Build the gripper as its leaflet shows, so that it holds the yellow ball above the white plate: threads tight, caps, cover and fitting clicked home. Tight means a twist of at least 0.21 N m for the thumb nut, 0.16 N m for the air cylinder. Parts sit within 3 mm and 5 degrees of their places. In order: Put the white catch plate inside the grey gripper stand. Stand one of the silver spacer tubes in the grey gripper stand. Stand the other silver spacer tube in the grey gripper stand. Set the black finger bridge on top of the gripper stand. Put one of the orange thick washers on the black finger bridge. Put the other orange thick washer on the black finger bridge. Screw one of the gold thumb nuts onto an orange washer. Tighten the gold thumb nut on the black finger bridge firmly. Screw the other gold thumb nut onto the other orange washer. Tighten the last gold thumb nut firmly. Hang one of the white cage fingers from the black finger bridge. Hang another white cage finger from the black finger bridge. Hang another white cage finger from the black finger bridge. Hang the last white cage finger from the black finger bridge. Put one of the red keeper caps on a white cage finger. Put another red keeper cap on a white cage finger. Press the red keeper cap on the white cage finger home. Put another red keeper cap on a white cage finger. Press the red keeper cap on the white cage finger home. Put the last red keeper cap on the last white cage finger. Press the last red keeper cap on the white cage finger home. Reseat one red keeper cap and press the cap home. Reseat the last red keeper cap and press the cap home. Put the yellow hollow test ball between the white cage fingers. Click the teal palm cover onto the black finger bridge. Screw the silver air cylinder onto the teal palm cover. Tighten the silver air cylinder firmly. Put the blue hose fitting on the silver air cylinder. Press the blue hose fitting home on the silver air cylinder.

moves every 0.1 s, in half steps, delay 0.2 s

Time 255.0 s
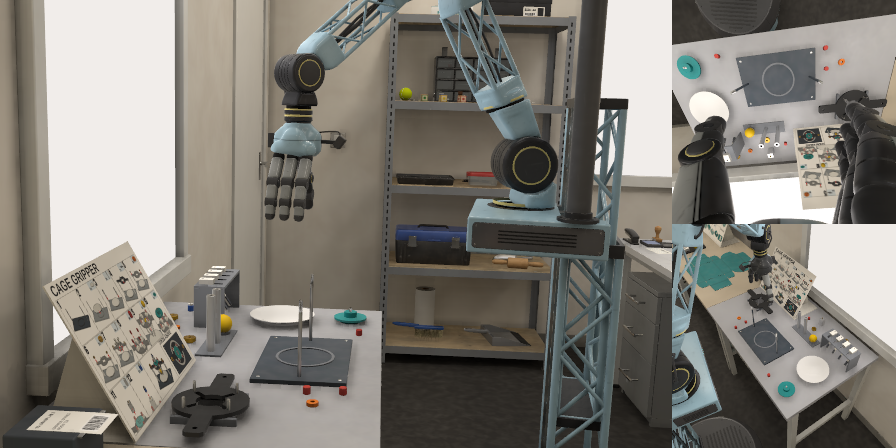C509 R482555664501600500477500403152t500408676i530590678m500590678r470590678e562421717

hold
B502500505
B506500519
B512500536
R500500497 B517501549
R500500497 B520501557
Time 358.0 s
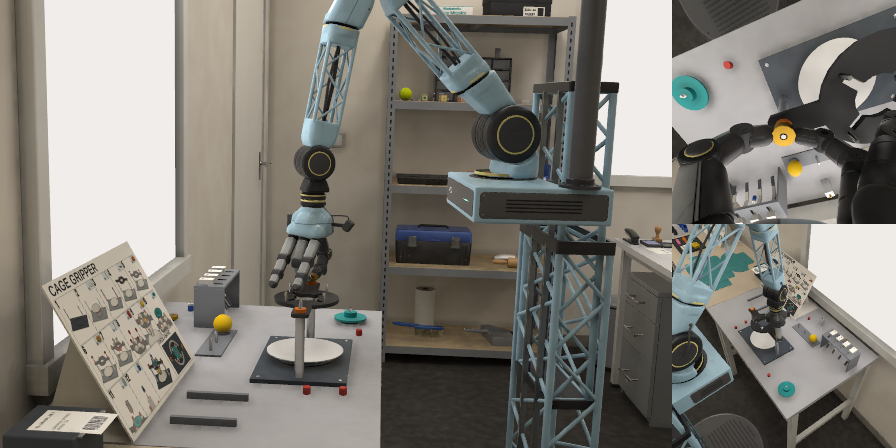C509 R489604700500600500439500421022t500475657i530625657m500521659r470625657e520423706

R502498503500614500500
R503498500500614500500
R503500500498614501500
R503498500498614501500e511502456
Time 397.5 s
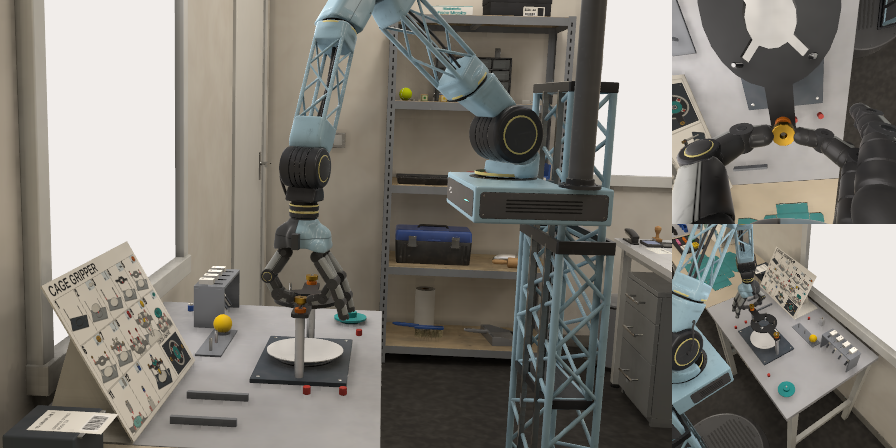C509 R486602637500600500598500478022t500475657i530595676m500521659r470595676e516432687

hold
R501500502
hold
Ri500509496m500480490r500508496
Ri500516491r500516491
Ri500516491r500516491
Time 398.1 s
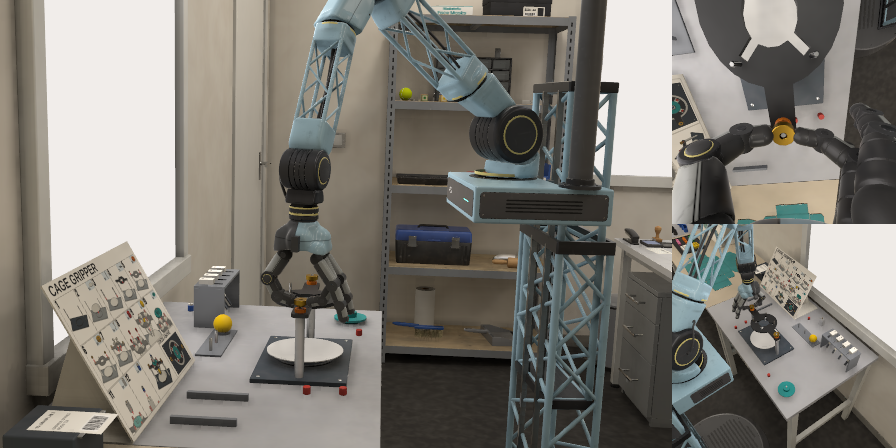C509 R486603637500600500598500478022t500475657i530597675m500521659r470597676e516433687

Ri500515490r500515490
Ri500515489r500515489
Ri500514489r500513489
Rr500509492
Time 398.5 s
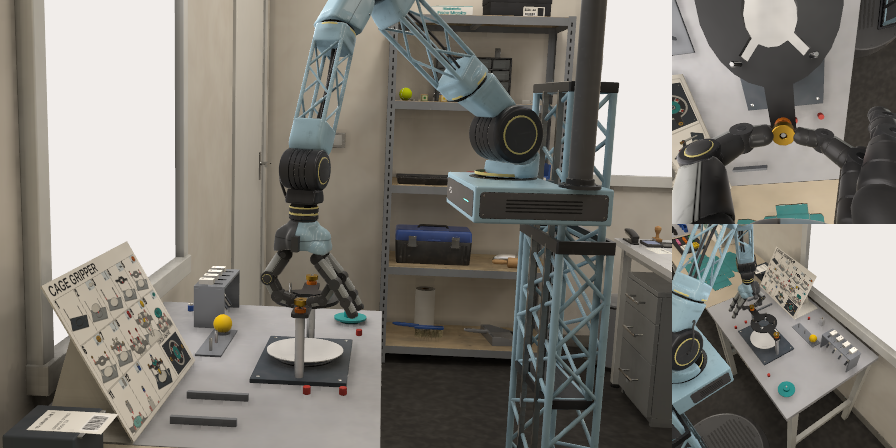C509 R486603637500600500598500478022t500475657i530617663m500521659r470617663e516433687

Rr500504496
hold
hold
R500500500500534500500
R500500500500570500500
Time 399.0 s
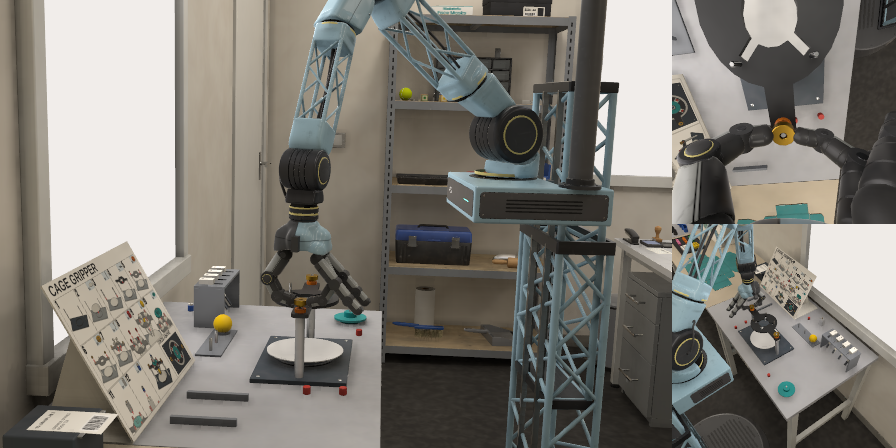C509 R486603637500600500598500478022t500475657i530626656m500521659r470623658e516433687

R500500500500596500500
R500498500500610500500
R500498500500618500500
R500500500500618500500
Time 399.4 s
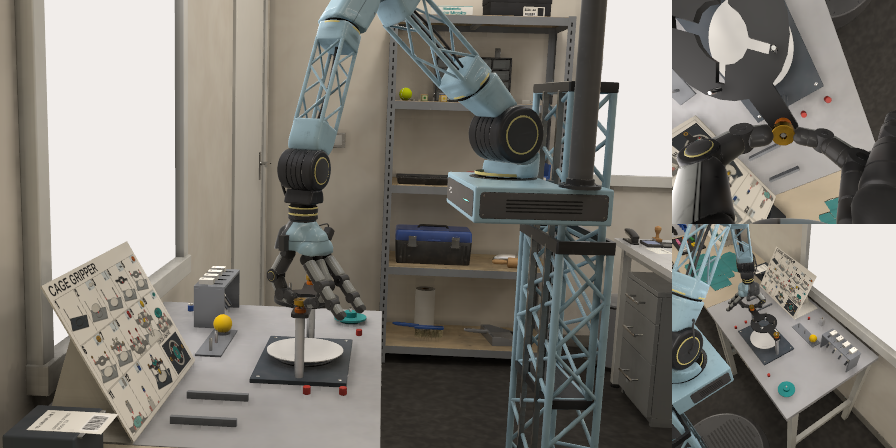C509 R486603637500600501564500423022t500475657i530626656m500521659r470624658e521431680

R500500500500616500500
R502498499500616500500
R502498499500618500500e538498451
R502500499500618500500
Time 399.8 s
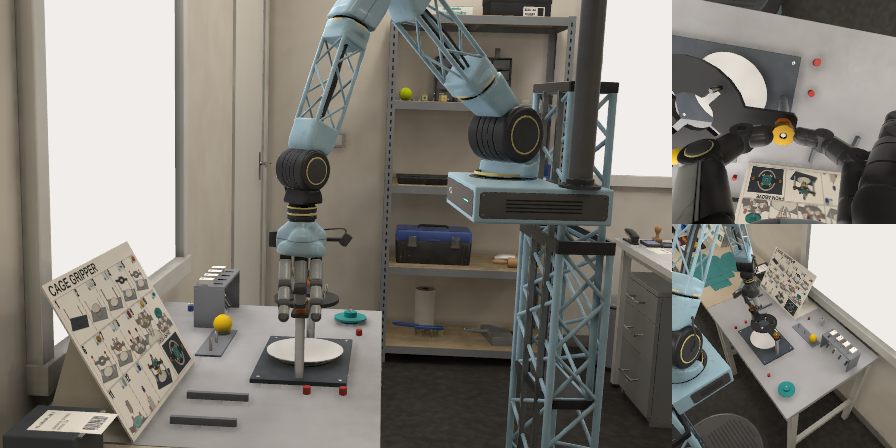C509 R486603637501600500482501402022t500475657i530626656m500521659r470624658e527430671

R502500499498616501500
R502500499498616501500
R500498497500616500500
R500498497500616500500
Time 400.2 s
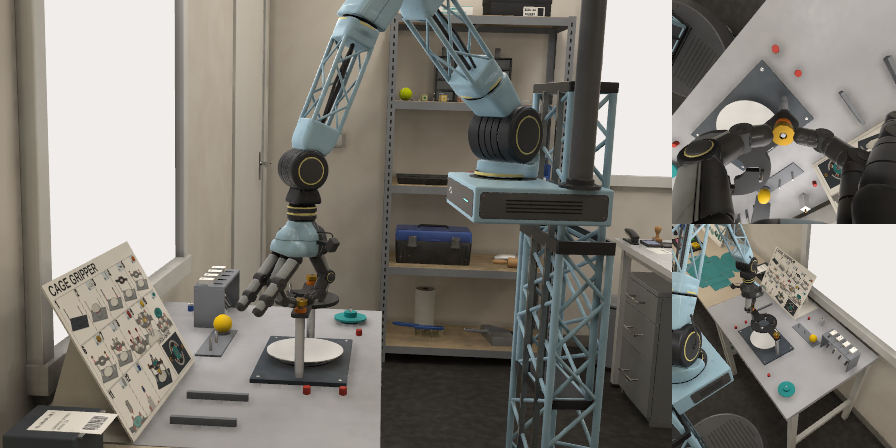C509 R486603637501600499413500451022t500475657i530626656m500521659r470624658e534430662

R500500497500614500500
R500498497500612500500e543514444
R500498497500608500500
R499500496500606500500
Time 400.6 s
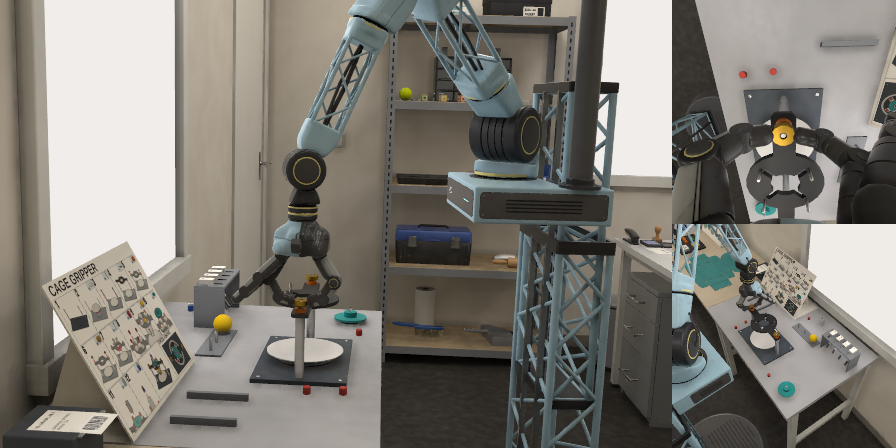C509 R486603637501600499406501534022t500475657i530626656m500521659r470624658e542432652

R500500497500604500500
R498498497500602500500
R498498497500602500500
R499500498500600500500
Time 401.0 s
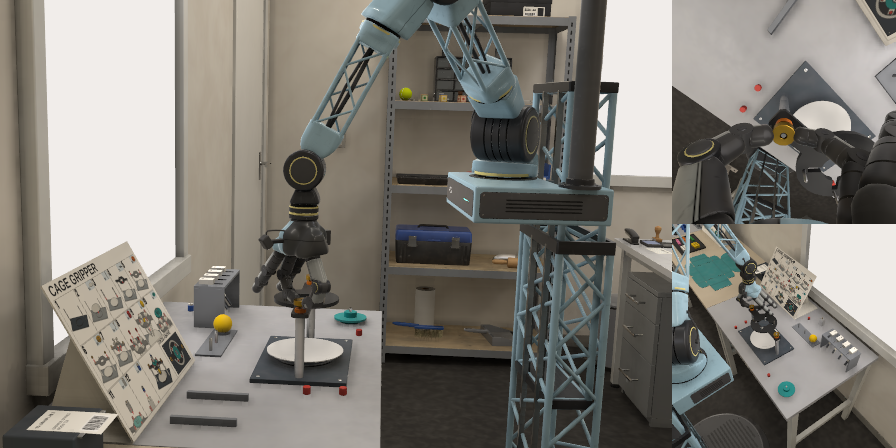C509 R487603637500600499457501590022t500475657i530626656m500521659r470624658e550436642

R499498498500596500500e542530450
R499498498500594500500
R499500498500594500500
R499500498500592500500
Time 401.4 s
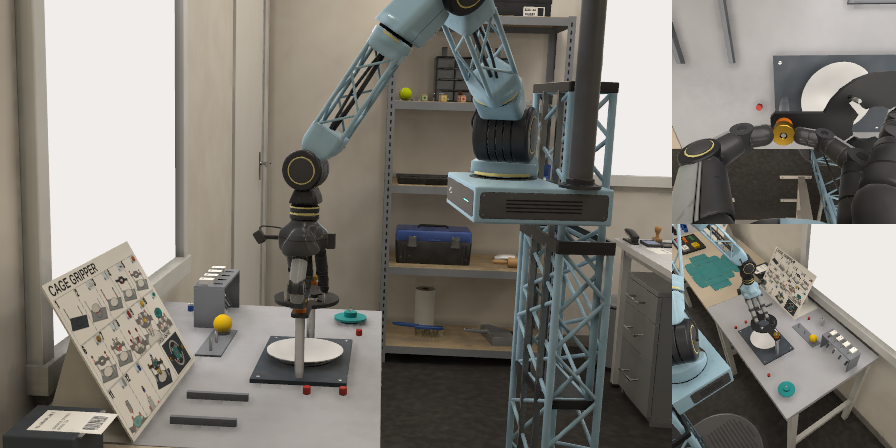C509 R487603637499600499529501596022t500475658i530626656m500521660r470624658e558441632

R497498500500590500500
R497500500500590500500
R497500500500586500500e529534465
R498498501500580500500
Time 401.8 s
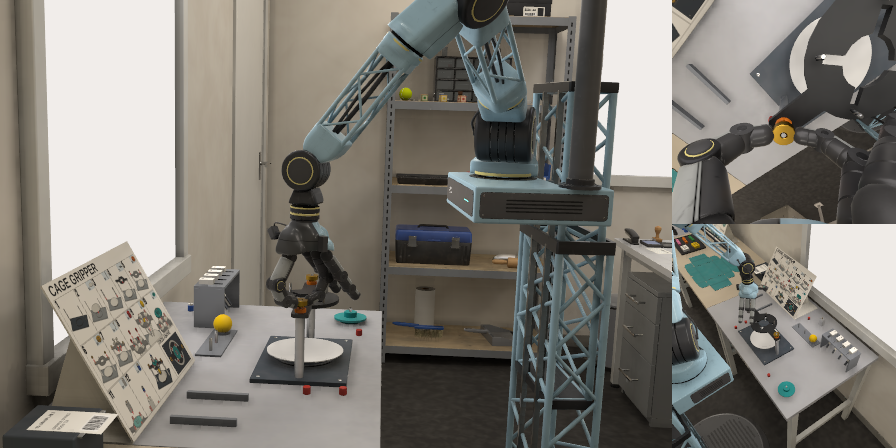C509 R487603637499600500583501556022t500476658i530626656m500521659r470624658e564447625

R500498500500552500500
hold
hold
hold
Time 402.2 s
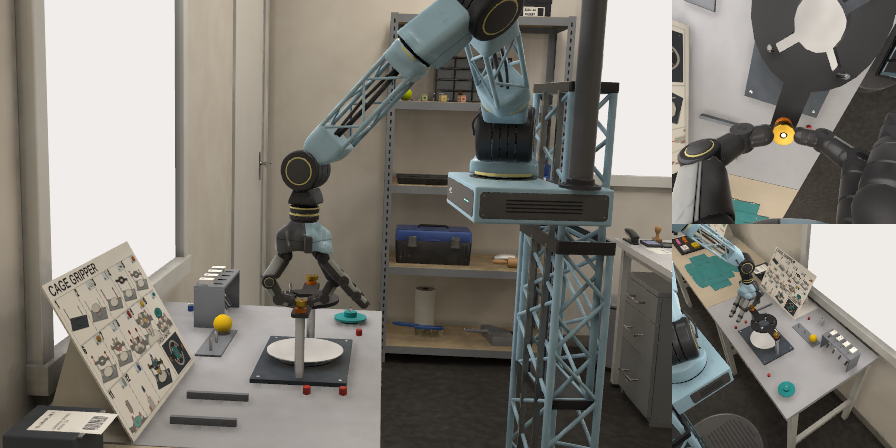C509 R487603637499600501598500520022t500475658i530626656m500521660r470624658e568451621

Rt500507497m500488495r500502498
Rt500501500m500498500r500501500
R498500501t500499500m500499500
Rm500500499
Rt500499499m500500499r500501500
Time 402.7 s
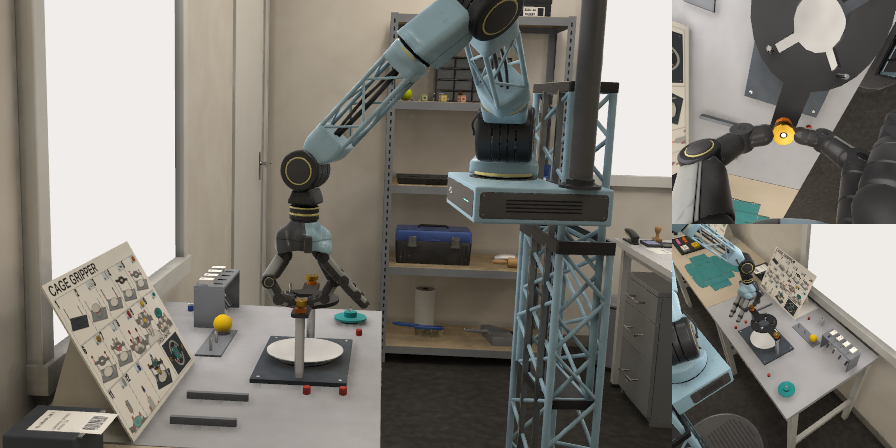C509 R487603637499600501598500520024t500474658i530626656m500522660r470623658e568451621

Rm500500499
Rt500495500m500503500
Rt500494500i500499501m500506500
Rt500496500m500506500r500501500
Rt500499500m500503500
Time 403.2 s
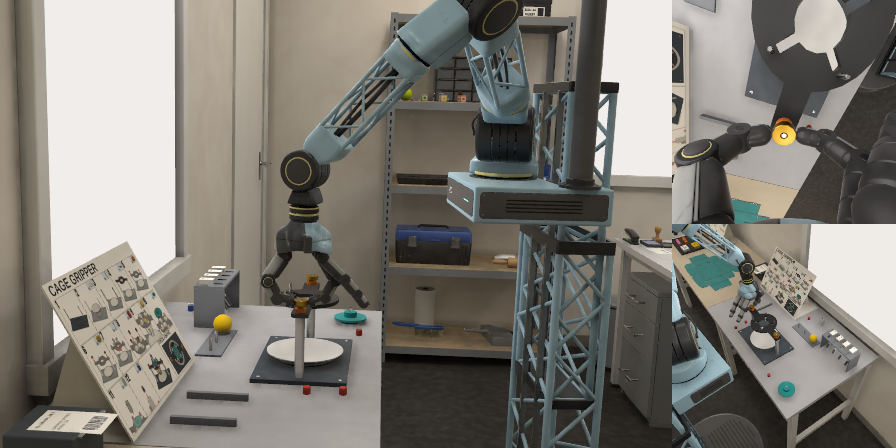C509 R486603637499600501598501520032t500470658i530626656m500526660r470624657e568451621

hold
Rm500499500
hold
hold
hold
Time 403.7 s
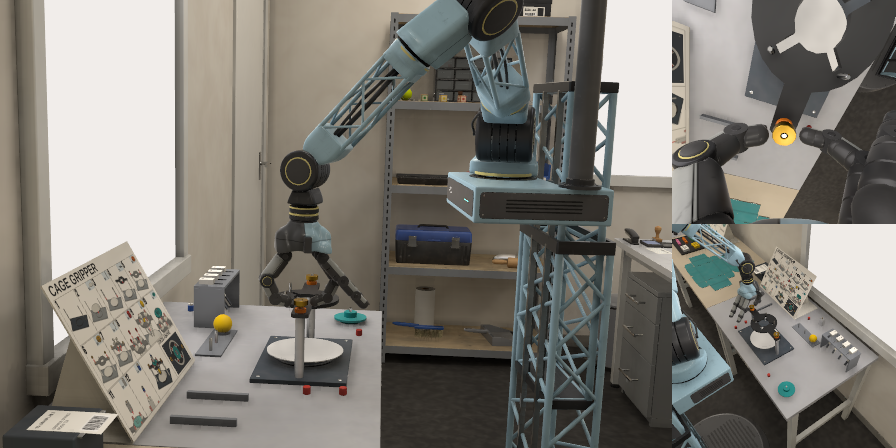C509 R486603637499600501598501520036t500469658i530625657m500529660r470623658e568451621

hold
R500498500500486500500
R502500499500454500500
R502502499500428500500e480480520
R501502502500416500500
R502502499500412500500
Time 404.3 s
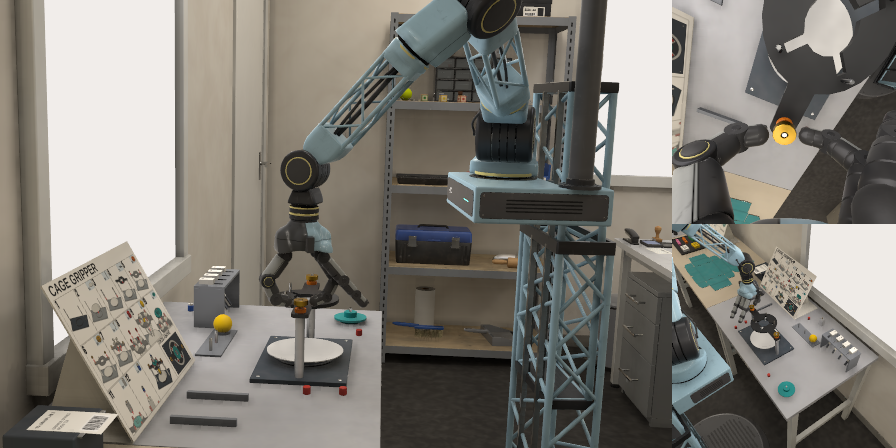C509 R487603637499600500591501541036t500469658i530625657m500529660r470623658e565448623

R500500500500410500500
R501500502500410500500e472476532
R501500502500408500500
R501502502500406500500
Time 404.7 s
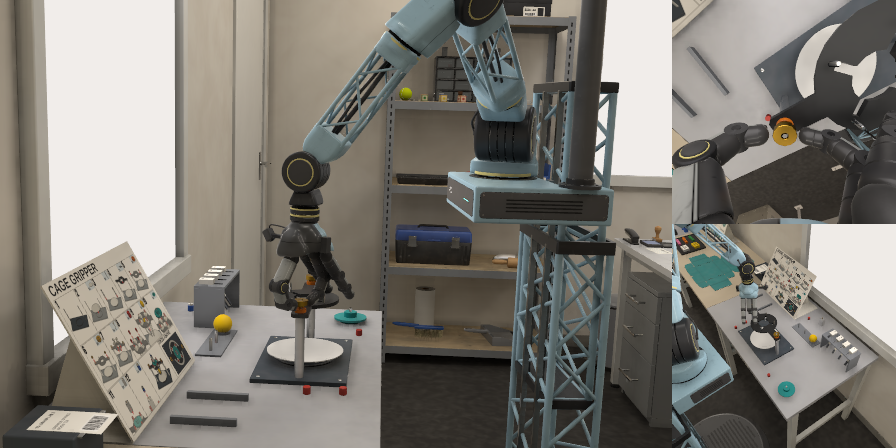C509 R487603636499600500546501589036t500469658i530625657m500529660r470623658e559443631

R498502501500406500500
R500502503500404500500
R501500502501402502500
R500500503501400502500
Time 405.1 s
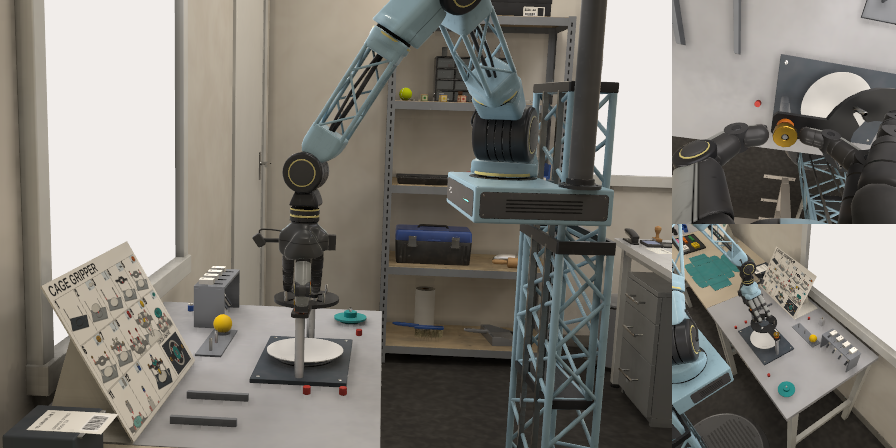C509 R487604637500600499478501598036t500469658i530625657m500529660r470623658e551437639

R498500501500398500500
R498500501502396499500e465488543
R498500501502390499500
R500498500500386500500
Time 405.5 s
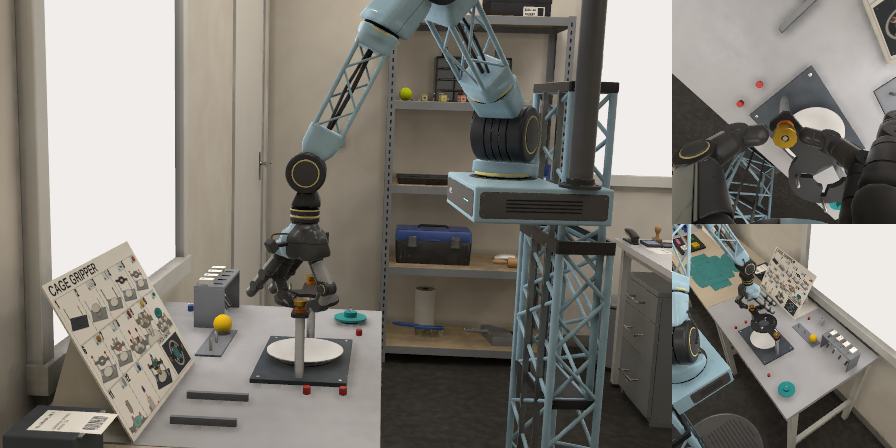C509 R487604637499600499417500555036t500469658i530625657m500529660r470623658e543434649

R498498501500386500500
R498500501500388500500e466494541
R499500498502388499500
R499500498502386499500
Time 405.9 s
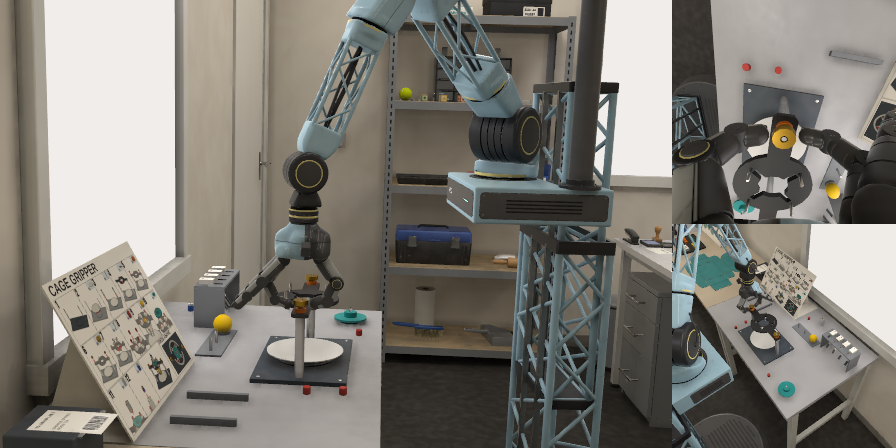C509 R486604637500600500403500474036t500469658i530625657m500529660r470623658e536432658

R498500501500386500500
R498500501500386500500
R500500500500386500500
R502500499502386499500
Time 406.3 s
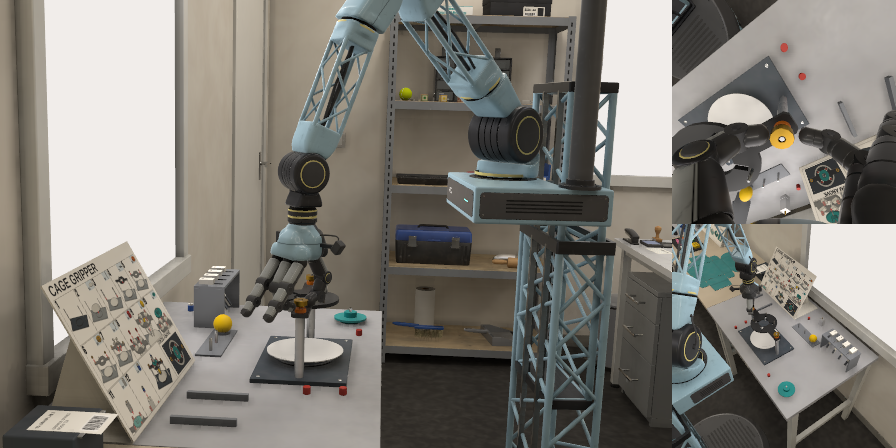C509 R486604637500600500456500410036t500469658i530625657m500529660r470623658e529431667

R500500500502388499500e469504539
R500500500500388500500
R502500499500386500500
R502500499500392500500
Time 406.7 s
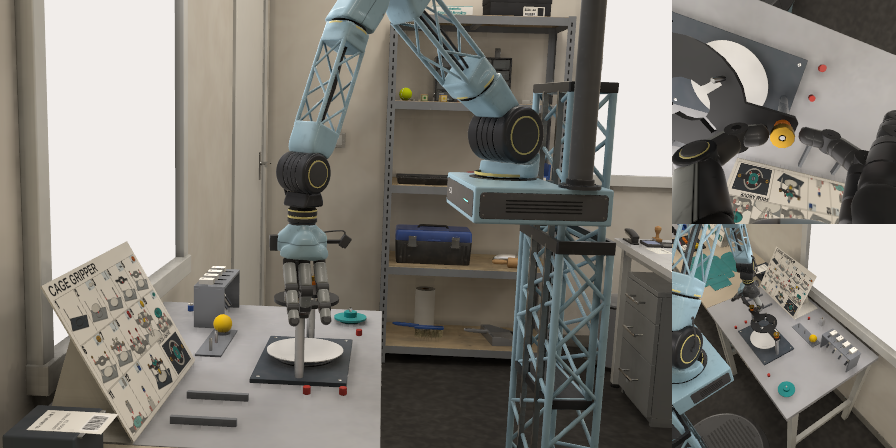C509 R486604637500600501539501408036t500469658i530625657m500529660r470623658e522432676

R502500499500406500500
R500500500500432500500
R500500500500468500500
hold
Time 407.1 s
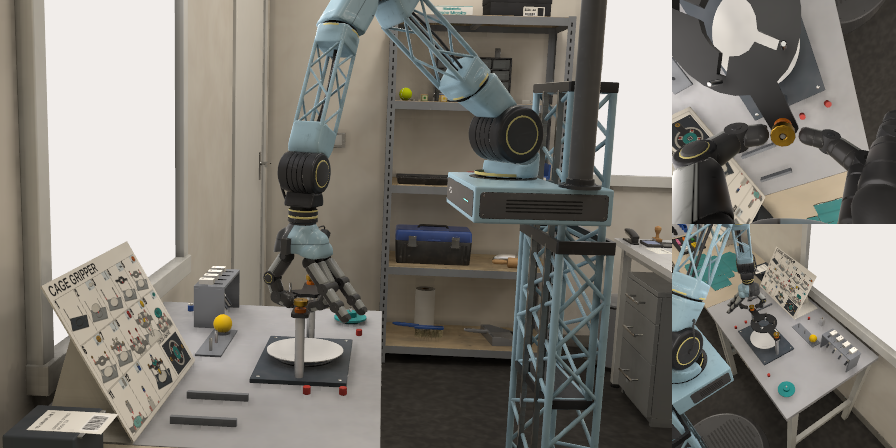C509 R486604636500600501592501460036t500469658i530625657m500529660r470623658e516434684

hold
hold
Rt500503500m500497500
Rt500506500m500494500
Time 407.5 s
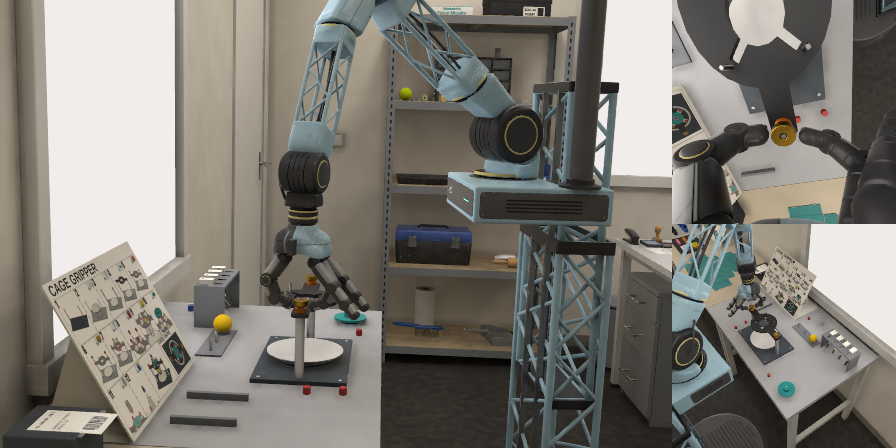C509 R486604636500600501595501468036t500469658i530625657m500529660r470623658e516434685

Rt500509500m500491500
Rt500503500m500495500
Rt500498500m500499500
Rt500503497i500498502m500491495r500499500
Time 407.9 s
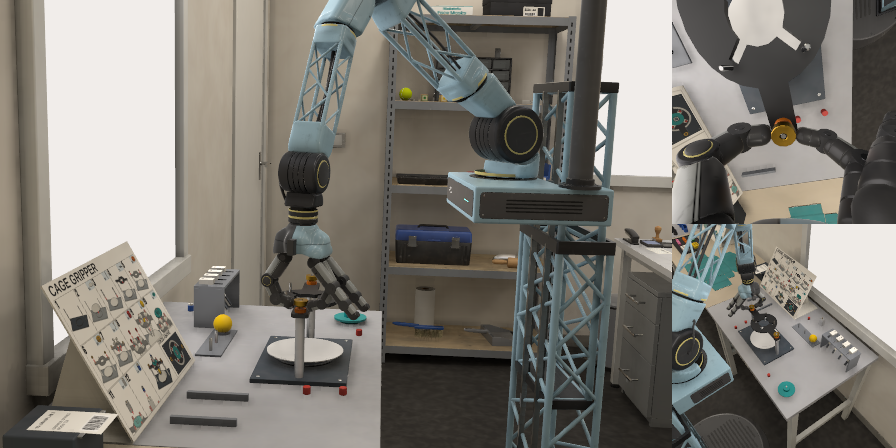C509 R486604636500600501594501467025t500474658i530625657m500523660r470623658e516434685

Rt500510494i500494505m500481490r500496503
Rt500515492i500491508m500475485r500493506
Ri500492506r500494505
Rt500516492i500492506m500475486r500495504
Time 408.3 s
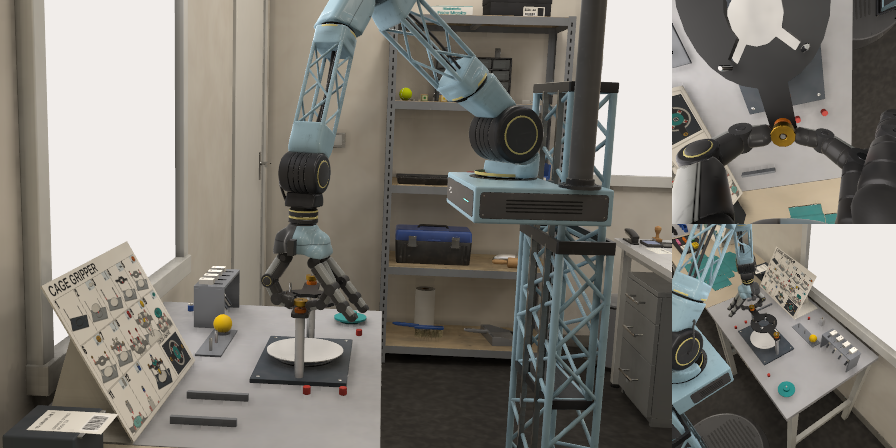C509 R486605636500600501594501467022t500475657i530620661m500521659r470616665e516434684

Rt500516493i500492506r500495504
Ri500492505
Ri500492505r500497502
hold
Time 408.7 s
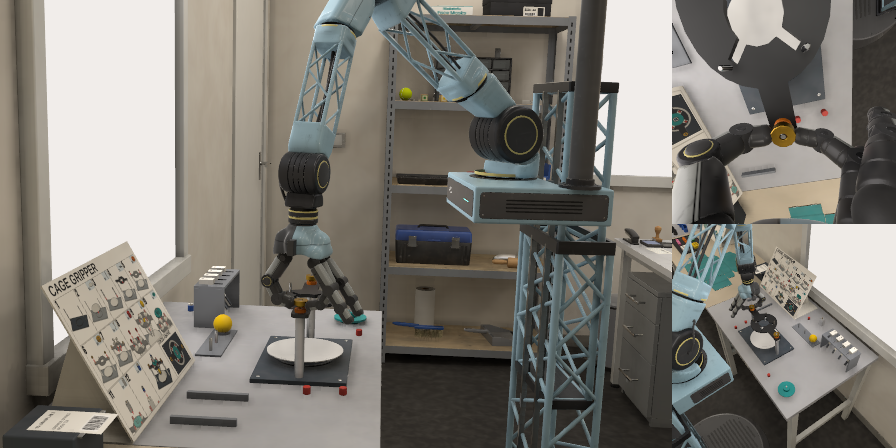C509 R486604636500600501594501467022t500475657i530610669m500521659r470609669e516434685

Rt500515493i500493504m500475487
hold
hold
Rt500514493i500514491m500476487r500506496
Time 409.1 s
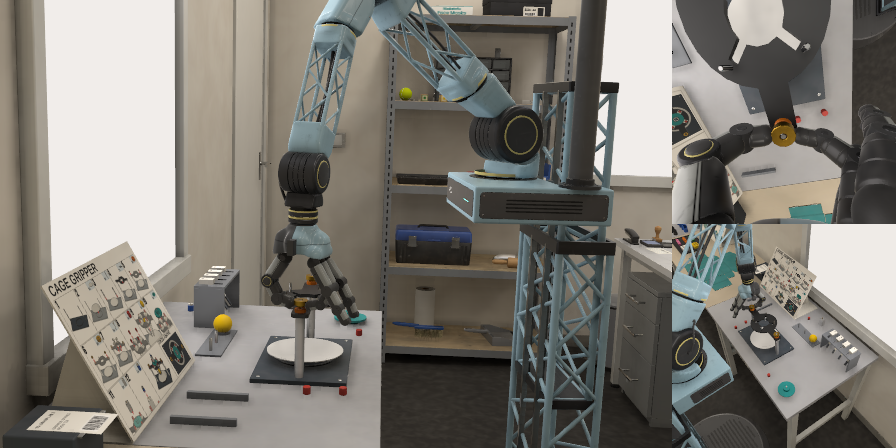C509 R486604636500600501594501467022t500475657i530602674m500521659r470606671e516434685

hold
Ri500515490r500506496
Ri500513489r500506496
Ri500511490r500506496
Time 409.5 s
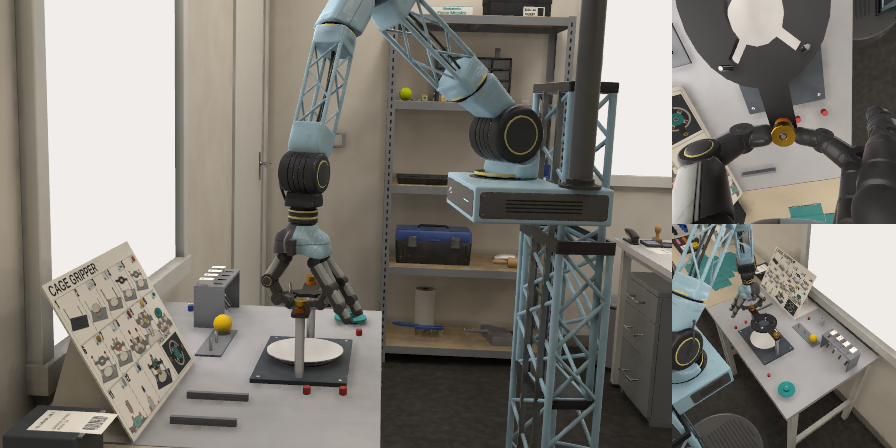C509 R486604636500600501594501467022t500475657i530615665m500521659r470612668e516434685

Rr500506495
Rr500506495
hold
hold
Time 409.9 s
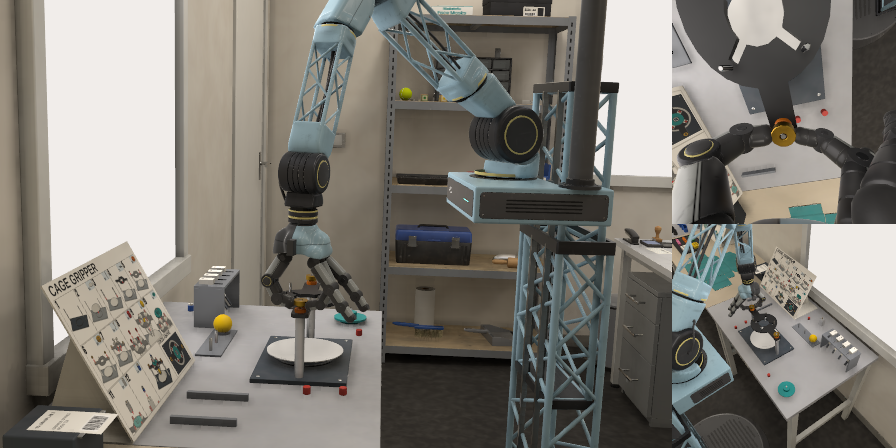C509 R486604636500600501594501467022t500475657i530626655m500521659r470617664e516434685

R500498500500532500500
R499498498500568500500e521492468
R500498500500594500500
R498498501500608500500
R500498503500614500500
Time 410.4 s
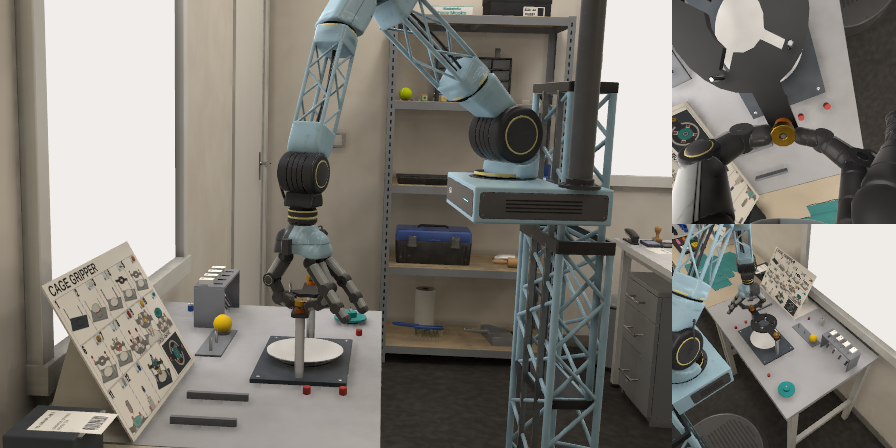C509 R486604636500600501579501438022t500475657i530626655m500521659r470619662e519433680

R501498502500616500500e534494453
R501498502500616500500
R501498502498614501500
R503498500498614501500
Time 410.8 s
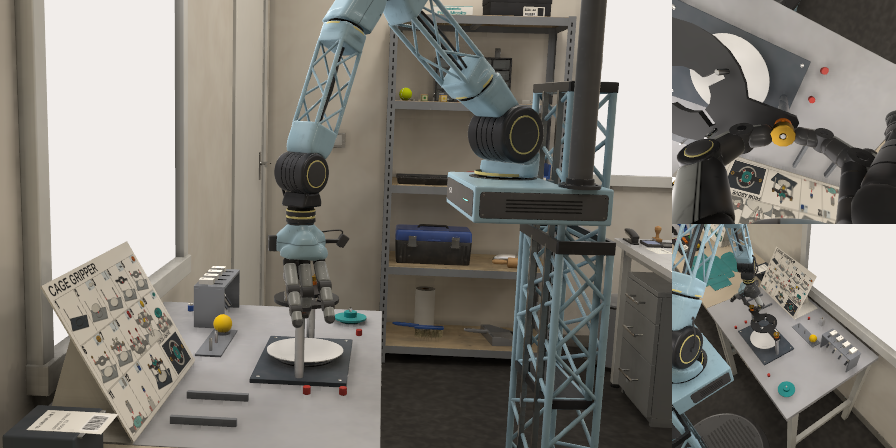C509 R486604637501600501506501400022t500475657i530626655m500521659r470619662e526432671

R503498500500614500500
R504498499500616500500
R504498499500616500500e541504448
R503498498500614500500
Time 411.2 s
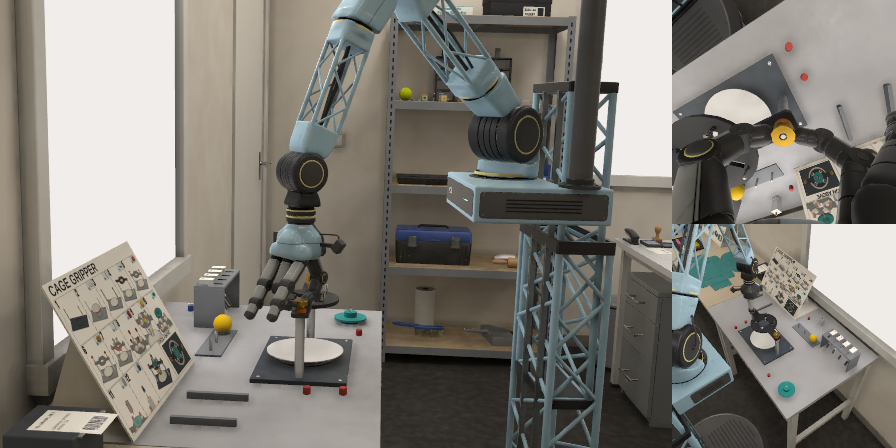C509 R486605638501600500428500430022t500475657i530626655m500521659r470619662e532431663

R503498498500614500500
R503498498500614500500
R504498495500614500500
R504498495500612500500
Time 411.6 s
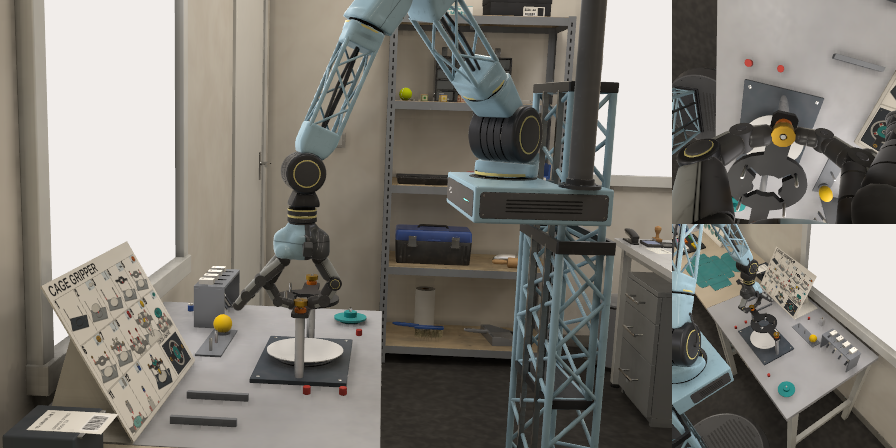C509 R486605638501600499400501509022t500475657i530626655m500521659r470619662e540433653

R504498495500610500500
R502498493500606500500e547522443
R501498494500602500500
R501498494500598500500
